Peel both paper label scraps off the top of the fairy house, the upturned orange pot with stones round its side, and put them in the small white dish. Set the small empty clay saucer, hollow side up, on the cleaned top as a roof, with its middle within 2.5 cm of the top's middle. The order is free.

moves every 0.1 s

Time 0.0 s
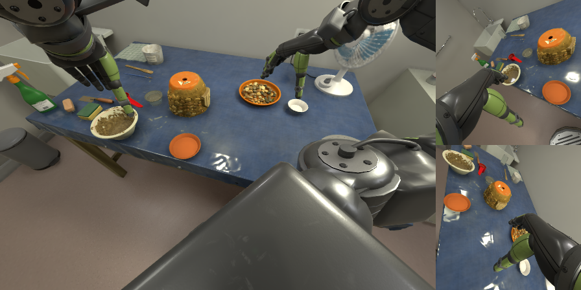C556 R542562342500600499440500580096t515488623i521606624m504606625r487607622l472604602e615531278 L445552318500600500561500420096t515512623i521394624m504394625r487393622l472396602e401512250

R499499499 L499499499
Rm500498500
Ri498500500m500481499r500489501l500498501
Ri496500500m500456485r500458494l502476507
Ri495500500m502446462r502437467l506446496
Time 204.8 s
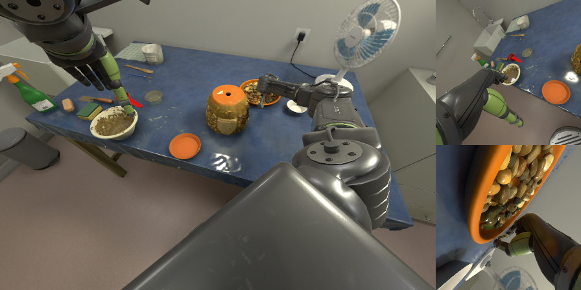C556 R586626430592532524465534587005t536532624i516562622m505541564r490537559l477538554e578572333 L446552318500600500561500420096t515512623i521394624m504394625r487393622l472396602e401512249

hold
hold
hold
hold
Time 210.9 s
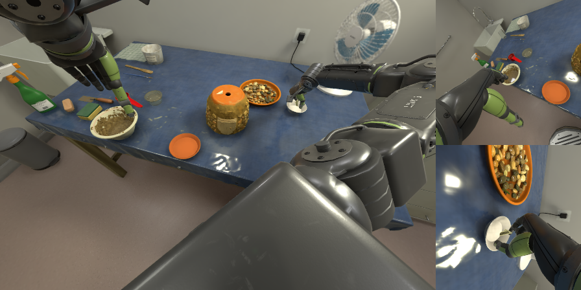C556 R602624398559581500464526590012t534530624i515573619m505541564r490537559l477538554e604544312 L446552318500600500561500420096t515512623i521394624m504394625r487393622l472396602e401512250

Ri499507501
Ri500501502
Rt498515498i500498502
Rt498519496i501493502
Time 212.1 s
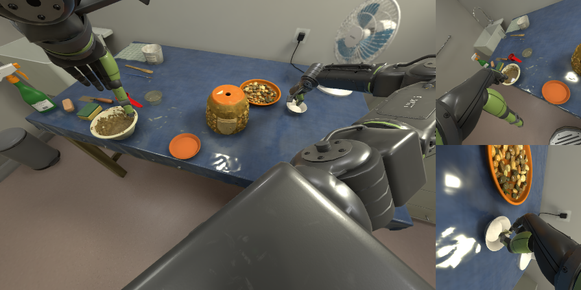C556 R602624398559581500464526590000t532549620i515574620m505541564r490537559l477538554e604544312 L446552318500600500561500420096t515512623i521394624m504394625r487393622l472396602e401512250

Ri499509502
Ri500501502
Ri501493502
R501501497498501503500i501491501
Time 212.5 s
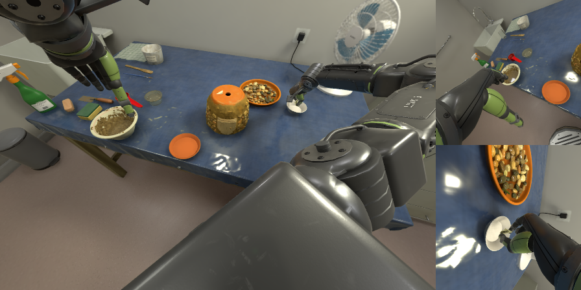C556 R602625398558581500464526590000t532549620i514575623m505541564r490537559l477538554e604544312 L446552318500600500561500420096t515512623i521394624m504394625r487393622l472396602e401512250

R505506495494502507500i501488499
R507510494491503509500i502486497
R505511495491504510500i501491497
R502508497493504509500i500500498
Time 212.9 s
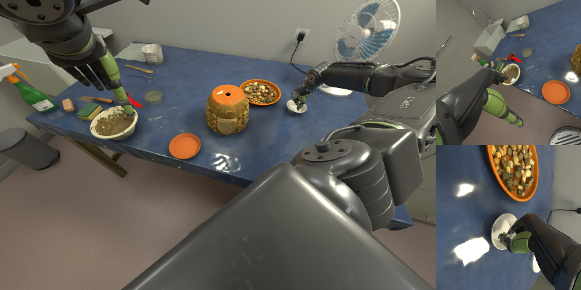C556 R603630396546588487465532588000t532549620i516561620m505541564r490537559l477538554e603546314 L446552318500600500561500420096t515512623i521394624m504394625r487393622l472396602e401512250

Ri499507499
Ri499509500
Ri498512501
Ri498514502
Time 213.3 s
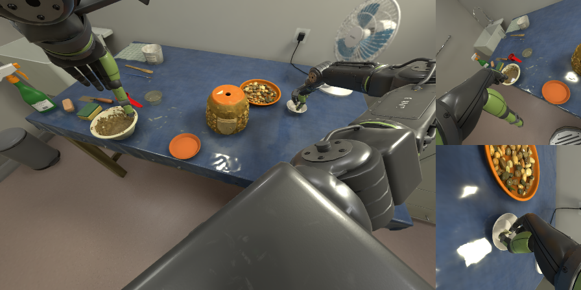C556 R603630396544588485465532588000t532549620i515574620m505541564r490537559l477538554e603547315 L446552318500600500561500420096t515512623i521394624m504394625r487393622l472396602e401512250

hold
Ri500502502
Ri501492502
Ri501490501
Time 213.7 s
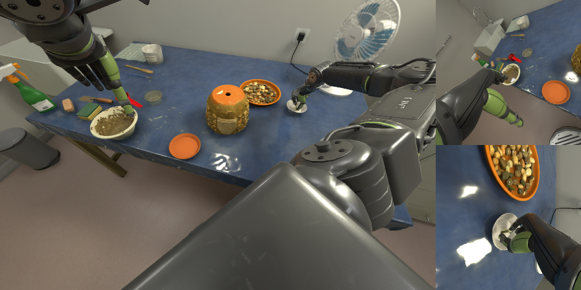C556 R603630396544588485465532588000t532549620i514576623m505541564r490537559l477538554e603547315 L446552318500600500561500420096t515512623i521394624m504394625r487393622l472396602e401512250

Ri502486498
Ri502486497
Ri501491497
Ri500500498
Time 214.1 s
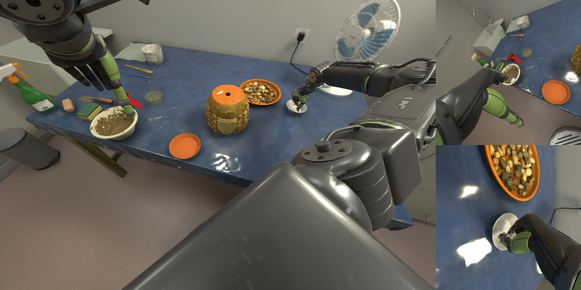C556 R603630396544588485465532588000t532549620i516561620m505541564r490537559l477538554e603547315 L446552318500600500561500420096t515512623i521394624m504394625r487393622l472396602e401512250

Ri499508499
Ri499510500
Ri498513502
Ri498513502
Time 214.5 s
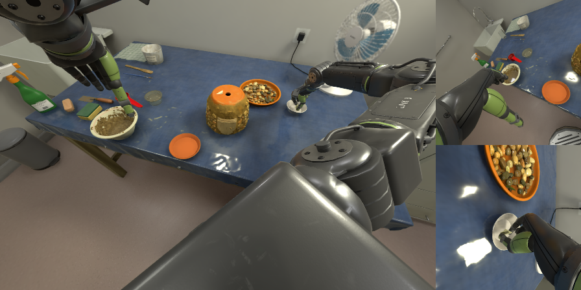C556 R603630396544588485465532588000t532549620i514575621m505541564r490537559l477538554e603547315 L446552318500600500561500420096t515512623i521394624m504394625r487393622l472396602e401512250

Ri499508502
Ri500500502
Ri501492501
Ri501489500
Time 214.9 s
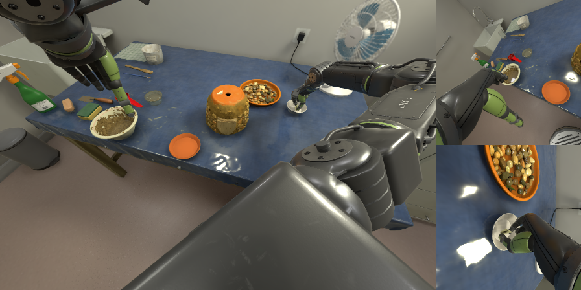C556 R603630396544588485465532588000t532549620i514575623m505541564r490537559l477538554e603547315 L446552318500600500561500420096t515512623i521394624m504394625r487393622l472396602e401512250

Ri502486498
Ri502487496
Ri501493497
Ri500502498
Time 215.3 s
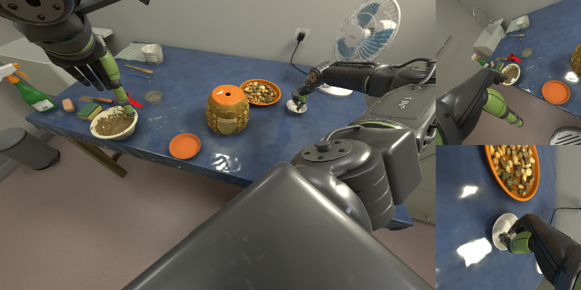C556 R603630396544588485465532588000t532549620i516562619m505541564r490537559l477538554e603547315 L446552318500600500561500420096t515512623i521394624m504394625r487393622l472396602e401512250

Ri499510501
Ri498513502
Ri498515502
Ri498512502
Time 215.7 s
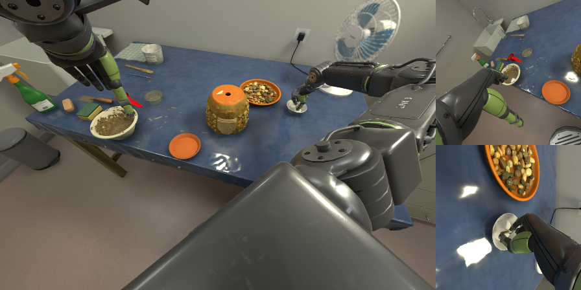C556 R603630396544588485465532588000t532549620i514578621m505541564r490537559l477538554e603547315 L446552318500600500561500420096t515512623i521394624m504394625r487393622l472396602e401512250

Ri499506502
Ri500495502
Ri501488500
Ri502485498
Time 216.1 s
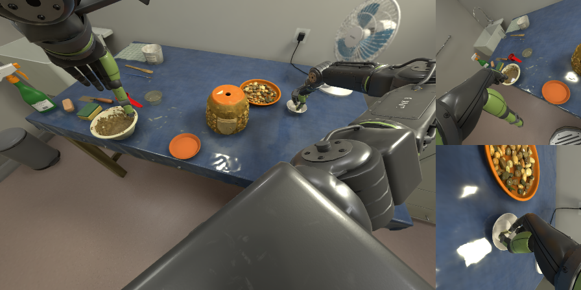C556 R603630396544588485465532588000t532549620i514573623m505541564r490537559l477538554e603547315 L446552318500600500561500420096t515512623i521394624m504394625r487393622l472396602e401512250

Ri502485497
R500500499i502490497
R500502500i501498497
R500504501i500508499
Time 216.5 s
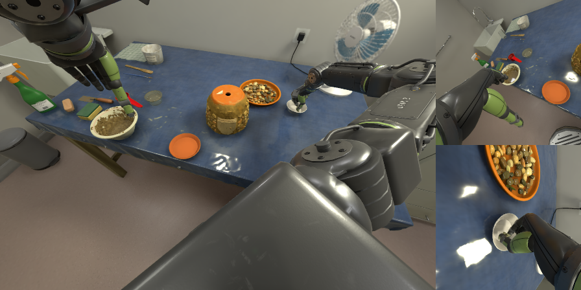C556 R603631396544588485465532588000t532549620i517562619m505541564r490537559l477538554e603548315 L446552318500600500561500420096t515512623i521394624m504394625r487393622l472396602e401512250

R501504501i499510501
R501502501i498514503
Ri497514502
Ri498510502
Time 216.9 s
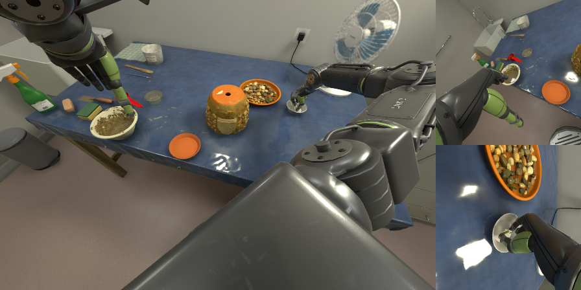C556 R604632397544588485465532588000t532549620i514580621m505541564r490537559l477538554e602549316 L446552318500600500561500420096t515512623i521394624m504394625r487393622l472396602e401512250

Ri499502502
Ri501491501
Ri502488499
Ri501491499
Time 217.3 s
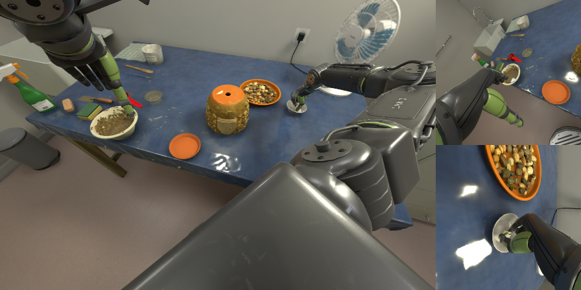C556 R604632397544588485465532588000t532549620i515571622m505541564r490537559l477538554e602549316 L446552318500600500561500420096t515512623i521394624m504394625r487393622l472396602e401512250

hold
Ri500497500
hold
hold
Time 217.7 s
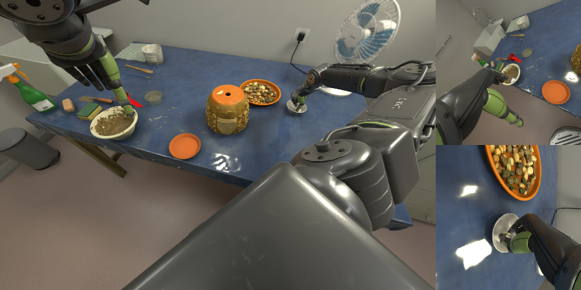C556 R604632397544588485465532588000t532549620i515568622m505541564r490537559l477538554e602549316 L446552318500600500561500420096t515512623i521394624m504394625r487393622l472396602e401512250

hold
hold
Rt495503500i504493501
hold
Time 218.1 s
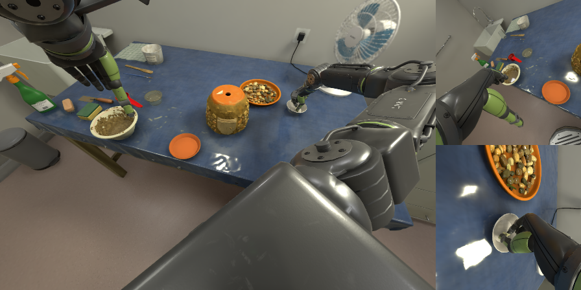C556 R604632397544588485465532588000t530550620i518564623m505541564r490537559l477538554e602549316 L446552318500600500561500420096t515512623i521394624m504394625r487393622l472396602e401512250

Rt496502500i504493501
Ri503493500
Rt498502499i503492500
Rt497503498i503495501
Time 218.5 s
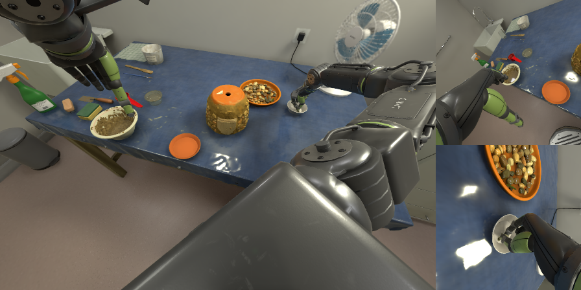C556 R604632397544588485465532588000t528549620i522559625m505541564r490537559l477538554e602549316 L446552318500600500561500420096t515512623i521394624m504394625r487393622l472396602e401512250

Rt500505496i502501502
Ri500507502
Rt500506497i497509500
hold
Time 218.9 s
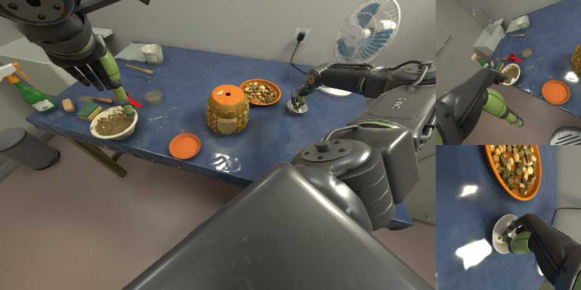C556 R604632397544588485465532588000t528555617i522567626m505541564r490537559l477538554e602549316 L446552318500600500561500420096t515512623i521394624m504394625r487393622l472396602e401512250

Rt499497503i497501499
Rt500496503i498496498
Rt500497502i499493497
Ri501493498
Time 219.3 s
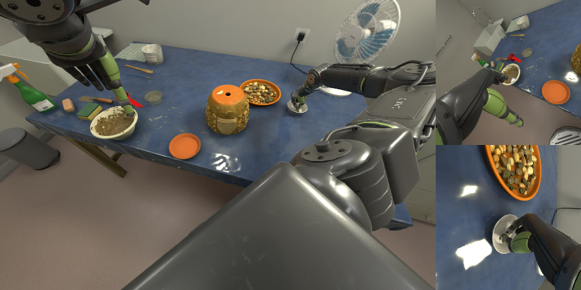C556 R604632397544588485465532588000t527551620i519563624m505541564r490537559l477538554e602549316 L446552318500600500561500420096t515512623i521394624m504394625r487393622l472396602e401512250

Ri503495500
Rt498497502i503498501
Rt494490504i503500502
Rt491487505i502504502
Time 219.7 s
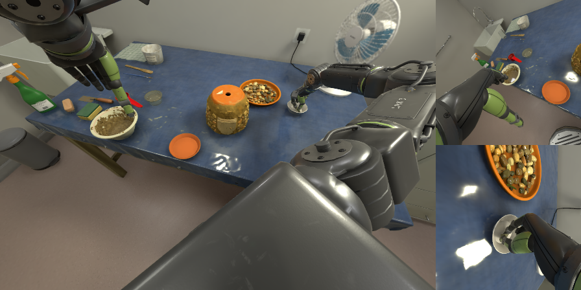C556 R604632397544588485465532588000t524545623i523561625m505541564r490537559l477538554e602549316 L446552318500600500561500420096t515512623i521394624m504394625r487393622l472396602e401512250

Ri500507502
Rt500501500i497509501
Rt504506498i496507500
Rt505507497i496505499
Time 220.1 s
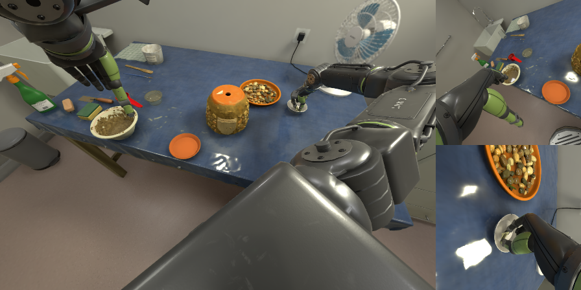C556 R604632397544588485465532588000t523543623i520570626m505541564r490537559l477538554e602549316 L446552318500600500561500420096t515512623i521394624m504394625r487393622l472396602e401512250

Ri496501498
Ri499495498
Ri502490498
Ri504489499
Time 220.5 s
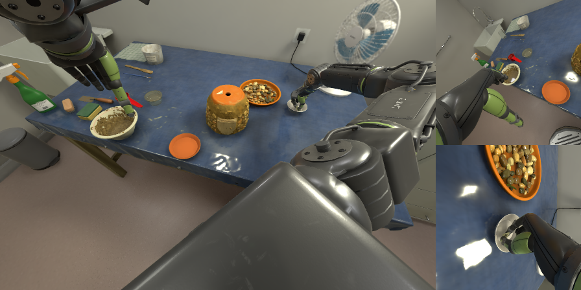C556 R604632397544588485465532588000t525546622i520563624m505541564r490537559l477538554e602549316 L446552318500600500561500420096t515512623i521394624m504394625r487393622l472396602e401512250

Ri503492500
Ri503494500
Ri502500502
R500494500499501503500t500501500i501507502
